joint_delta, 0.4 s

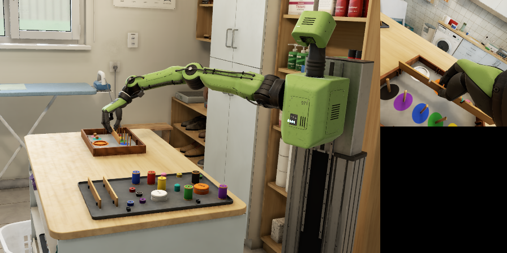R joints -49 101 32 53 118, 382 -750 71, 11 10 -99, 95 -29 7, 1, tips 15 35 124, 24 53 125, 6 50 125, -10 43 56. Torso joints 627. Base. Camera 1506 856 574, -69 -69 -24, -72 70 5

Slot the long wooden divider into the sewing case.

R507490518478484499t499508498i499498499m500496498r500500500 B500500500
